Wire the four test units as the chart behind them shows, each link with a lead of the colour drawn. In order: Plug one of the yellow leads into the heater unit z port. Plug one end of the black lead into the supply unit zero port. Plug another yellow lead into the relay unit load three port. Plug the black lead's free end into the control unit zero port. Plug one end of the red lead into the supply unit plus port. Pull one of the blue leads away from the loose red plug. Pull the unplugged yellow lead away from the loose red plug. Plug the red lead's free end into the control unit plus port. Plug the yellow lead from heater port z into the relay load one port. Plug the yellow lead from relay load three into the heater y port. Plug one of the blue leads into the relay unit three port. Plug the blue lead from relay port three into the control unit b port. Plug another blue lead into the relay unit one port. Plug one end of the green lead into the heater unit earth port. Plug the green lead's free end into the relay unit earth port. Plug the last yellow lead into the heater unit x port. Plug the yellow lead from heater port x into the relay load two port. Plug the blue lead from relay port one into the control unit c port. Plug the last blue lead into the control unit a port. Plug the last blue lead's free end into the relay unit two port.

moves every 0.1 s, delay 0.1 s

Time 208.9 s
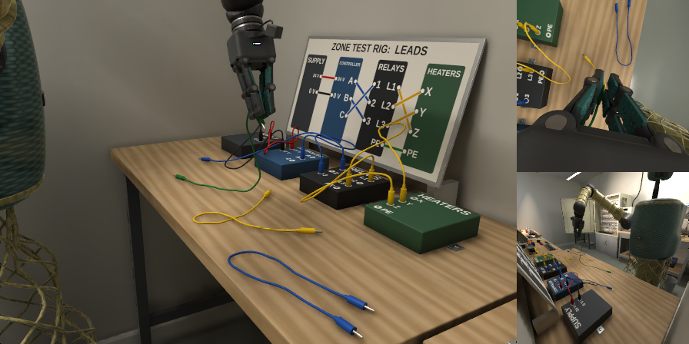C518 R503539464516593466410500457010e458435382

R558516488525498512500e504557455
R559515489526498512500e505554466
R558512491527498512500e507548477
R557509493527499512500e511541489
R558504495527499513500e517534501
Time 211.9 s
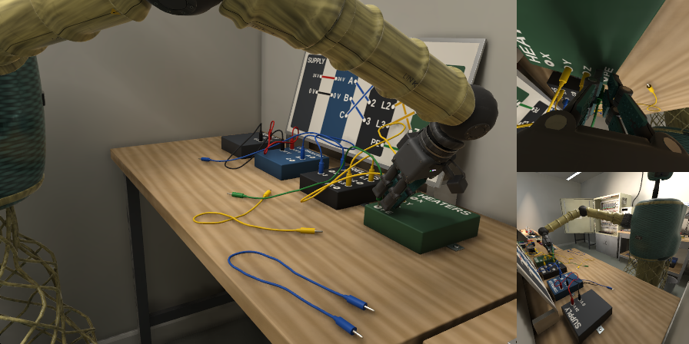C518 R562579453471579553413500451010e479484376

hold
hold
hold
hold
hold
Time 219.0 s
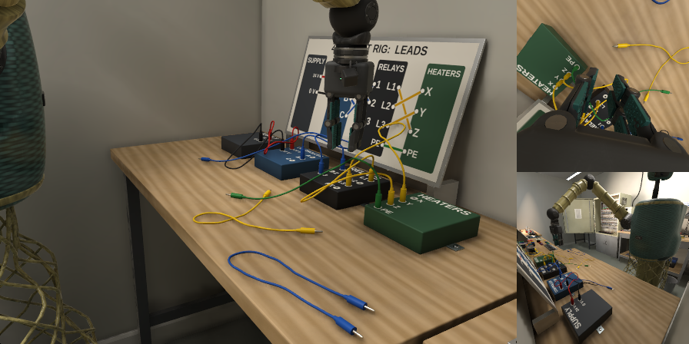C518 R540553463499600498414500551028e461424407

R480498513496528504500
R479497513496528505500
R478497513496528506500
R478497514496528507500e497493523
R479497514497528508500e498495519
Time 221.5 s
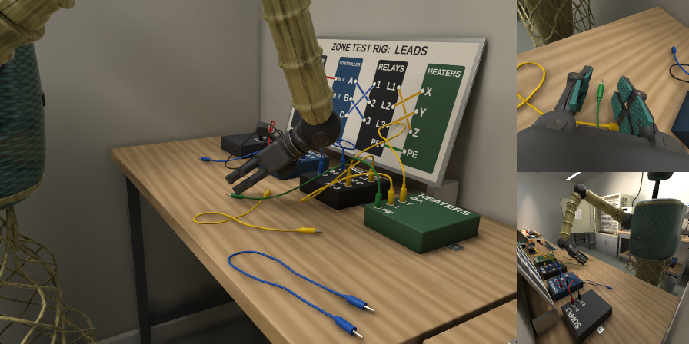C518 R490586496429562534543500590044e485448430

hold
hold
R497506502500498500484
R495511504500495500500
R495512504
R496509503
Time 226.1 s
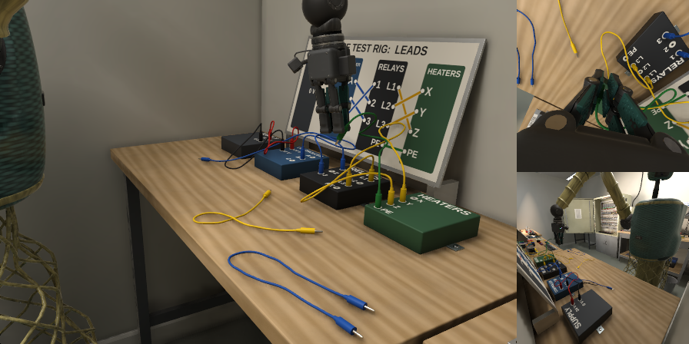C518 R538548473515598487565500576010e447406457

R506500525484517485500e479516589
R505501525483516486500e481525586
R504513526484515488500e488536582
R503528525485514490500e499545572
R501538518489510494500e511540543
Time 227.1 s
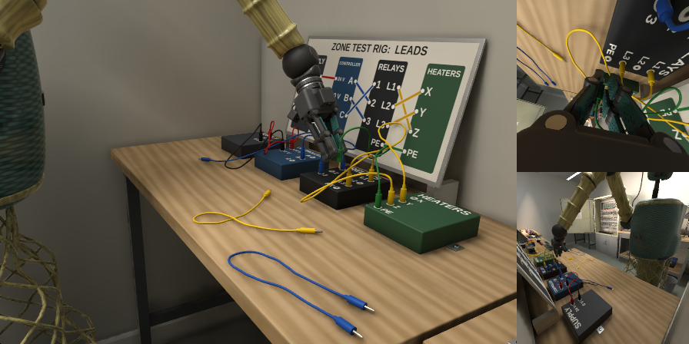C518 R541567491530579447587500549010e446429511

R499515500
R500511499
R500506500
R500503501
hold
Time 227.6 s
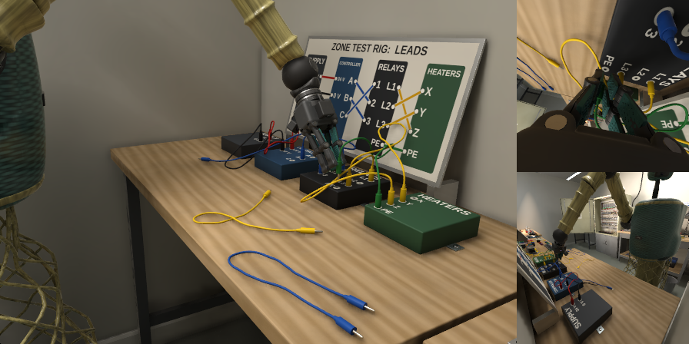C518 R541573491530579447587500549010e448433514

hold
hold
R499500500
hold
R501500497
R502499494
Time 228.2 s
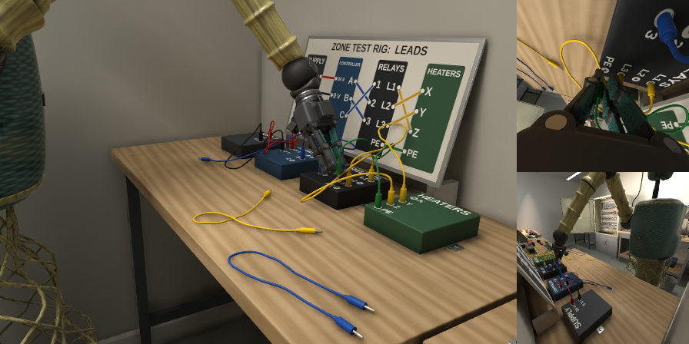C518 R541574491530579447587500549010e448434514

R503499492
R503500492
R502503495
R501507499
R500508501
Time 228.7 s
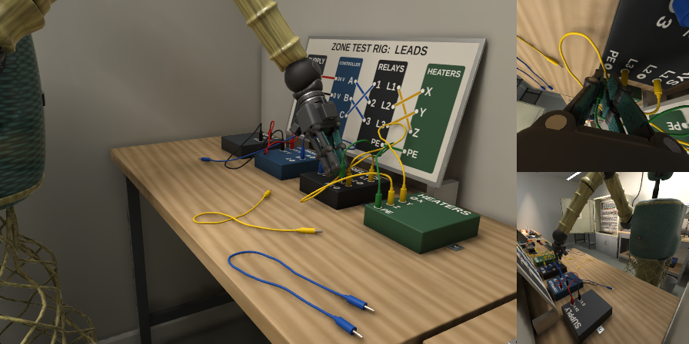C518 R542574488530579447587500549010e450434513

R500508501
R498505503
R496502506
R495500508e499498500
R494500509e501497496
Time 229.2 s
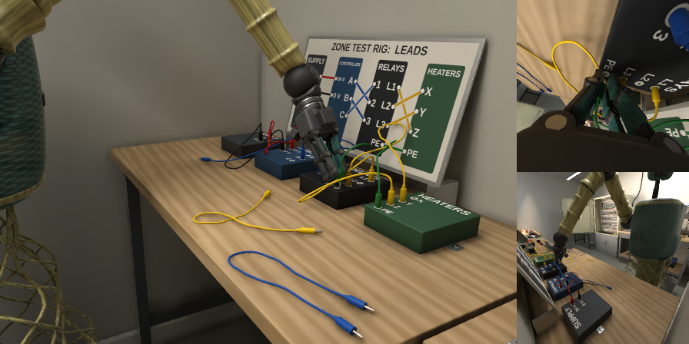C518 R541577490530579447587500549010e450436515

R496500506e500497497
Re500499499
hold
hold
R501500500
R501501500
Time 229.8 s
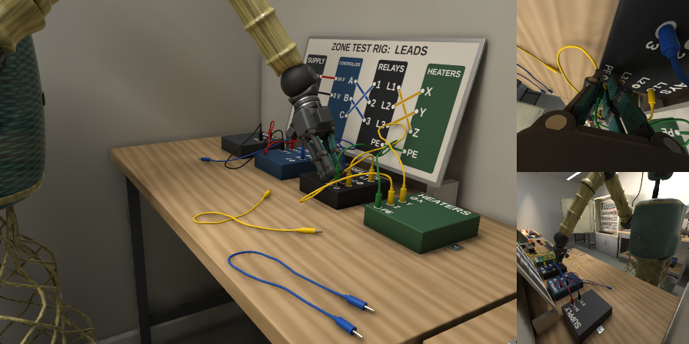C518 R540577492530579447587500549010e450435514

R500502500
R500502501500500499500
R500502501
R500502500
hold
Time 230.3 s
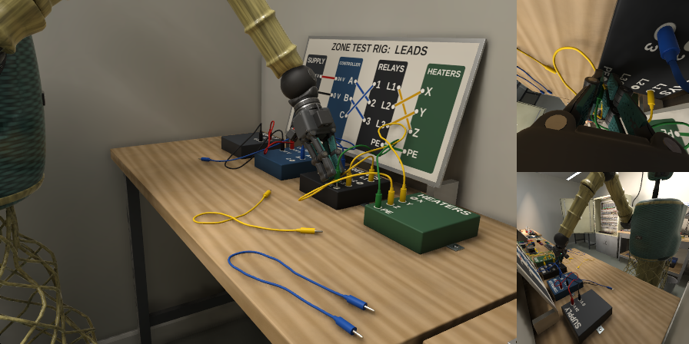C518 R540578492530579447587500549010e450436515

hold
hold
R500500500
R500500500501499500500
R500501500505499503500
R500501500509500506500
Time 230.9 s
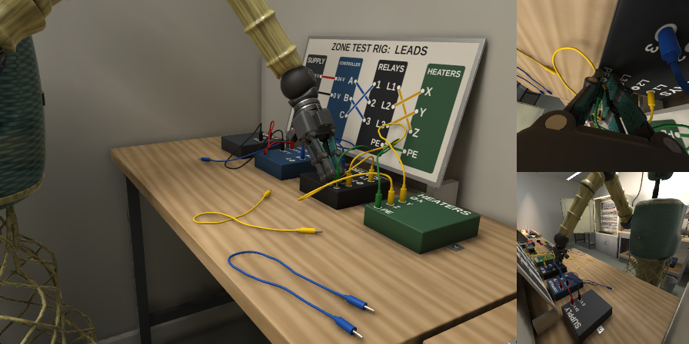C518 R540579492530579447587499549010e450436515

R500501500514500508500
R500501500517500509500e528481431
R500500500518500510500
R500500500518500510500
R500501501517500510500
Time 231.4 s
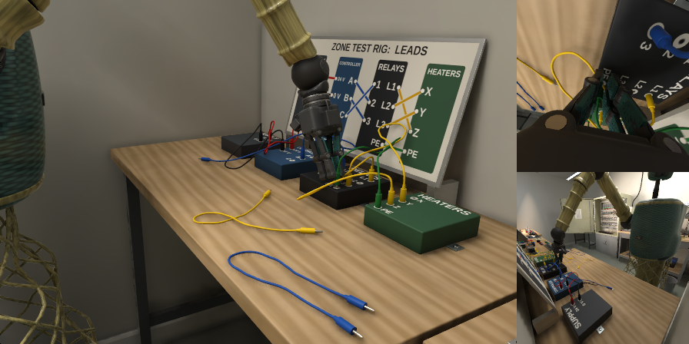C518 R541578491519593467587500549010e461428487

R500502501515500508500e523503432
R500505501510500505500
R500509501
R500511502
R500513502
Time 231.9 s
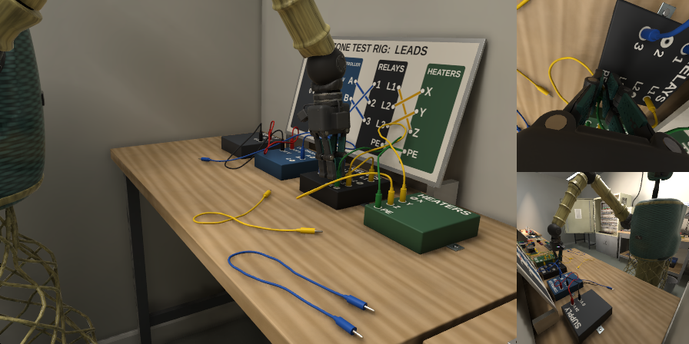C518 R541578491509599486587499549010e469427462

R500513500
hold
R500505500
R500502500
R500501500
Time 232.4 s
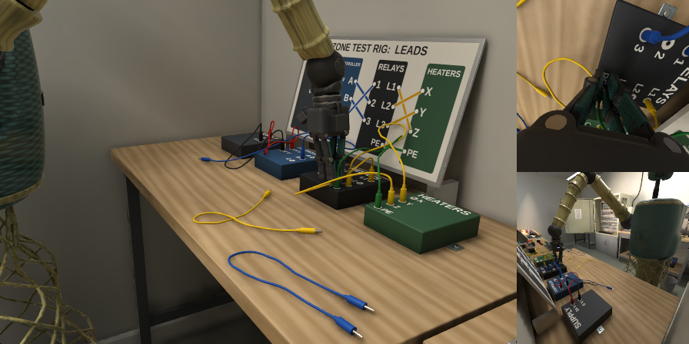C518 R541579491509599486587499549010e470428463

hold
hold
R500500500500500501510
R500500500500500501508
R500499500
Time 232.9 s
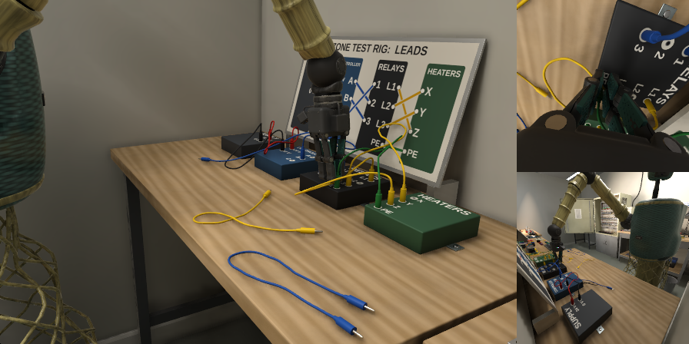C518 R541579491508599486587500549010e470428462

R499497501500500500508
R498487504
R496475507500499500500
R493459510501498500500e482477488
R490447509501495500500e477472479
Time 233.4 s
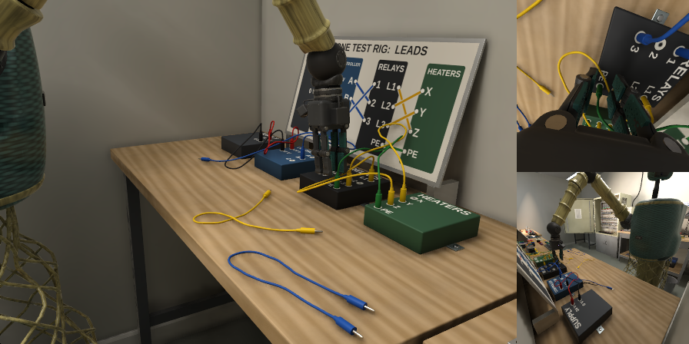C518 R540574493508599486587500549028e467425461

R491440501502489502500
R492441494503482503500
R494454489504477504500
R494469487504473505500e498500439
R495485488504471506500
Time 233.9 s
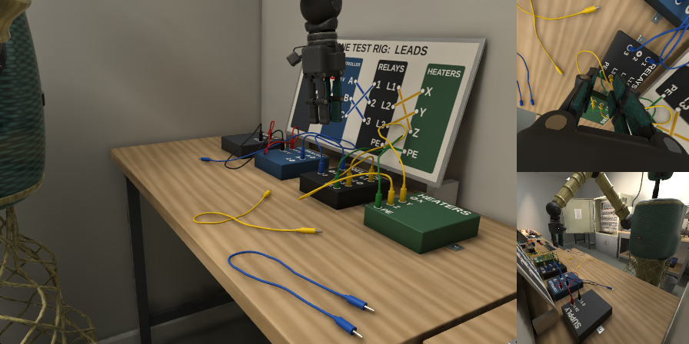C518 R536545492508599493572500569028e456412441

R496496488504472506500
R495501489503472506500
R494502490502471507500e512521462
R494502490502472507500e513523467
R495503489501472507500e512521473
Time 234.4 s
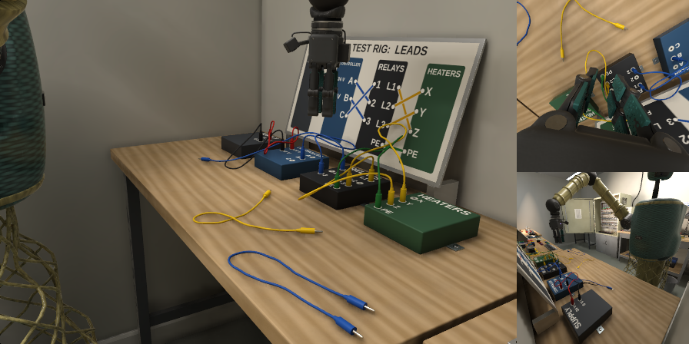C518 R533541486498600500526500596028e460419415

R495502490500472507500e510519479
R494501490499472506500e509517484
R493502490499472506500
R494501489498471506500
R495502489497472507500
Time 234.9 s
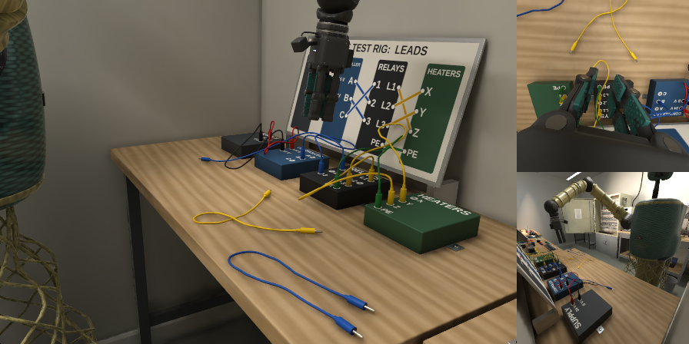C518 R530543480486599496474500597028e465429404

R495502489496472506500e507510498
R495502490496472505500
R495501489496472505500
R495501489495472505500
R495502490494472504500e502501502
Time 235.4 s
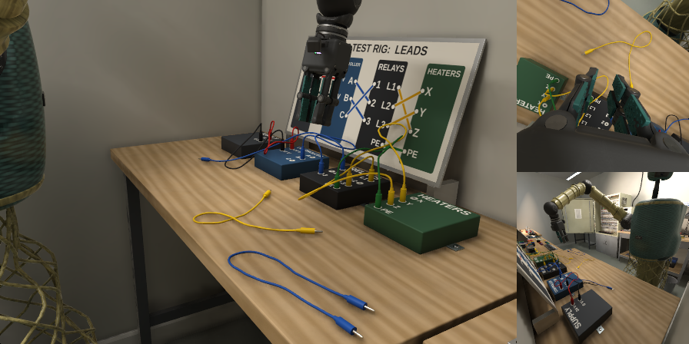C518 R528544474481596481428500570028e468433403

R495502489494472503500e501500501
R495502488494472503500e499498501
R495501489494472502500e498496501
R495501489493472501500e496495500
R496501489493472500500e495495498
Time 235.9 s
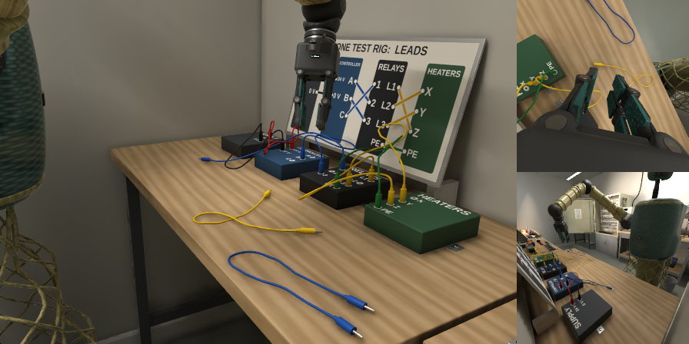C518 R525545468491592463403500524028e468433404

R496502489493472500500e494495496
R496502489493472499500e492493494
R496501489493472498500e491493492
R496501490494472498500e490494488
R496501490494472497500e489495485
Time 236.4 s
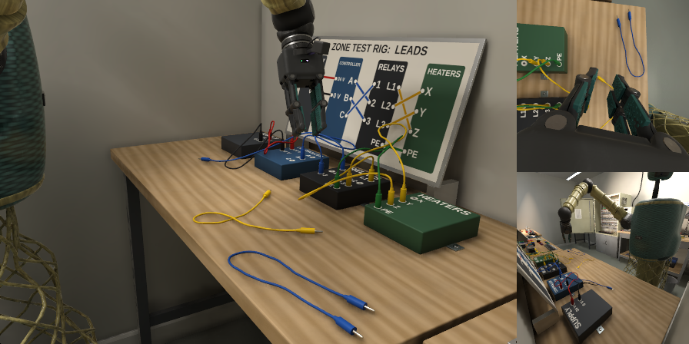C518 R523546462515587452404500471028e465430401

R496502489494472496500e488496482
R496501490494472496500e486497479
R496502490495472495500e485500475
R496502490496472495500e484502470
R497504490496472495500e484506466
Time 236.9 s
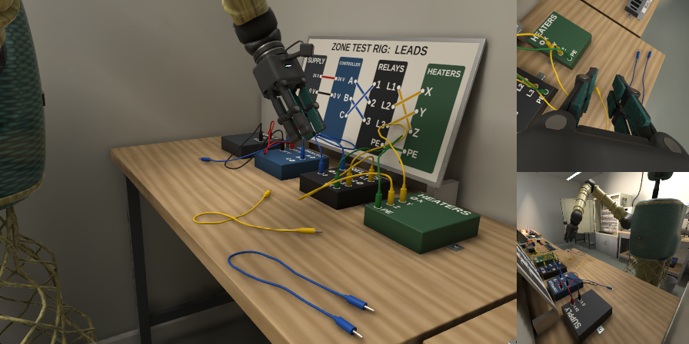C518 R521547456545580459433500426028e458428390

R498510490497472494500e486513463
R499526491497474494500e495525464
R500543493498476494516e507536470
R502557496499482496500e520543480
R503561498500488497500e527545491
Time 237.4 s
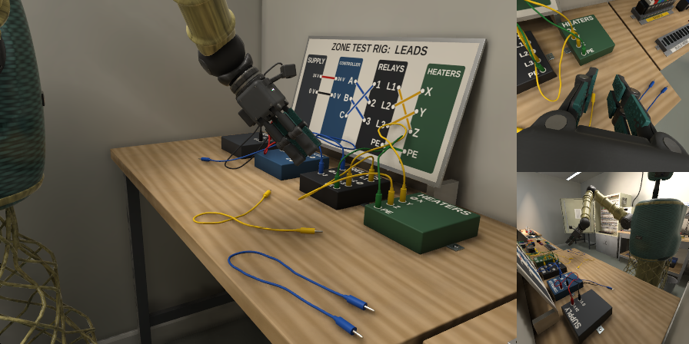C518 R520557451568572484477500403033e454439372

R503555499500492498500e526541497
R501545500500494498500e521534499
R500529500500496499500e513524499
R501518500
R501508500500499500500
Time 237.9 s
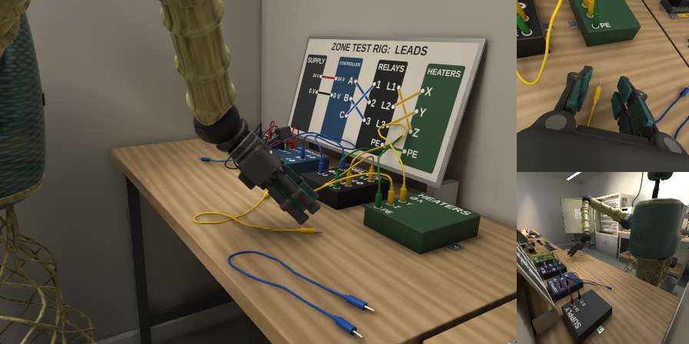C518 R521583451572570495493500400044e465458370

R500504500
hold
hold
R500500501
hold
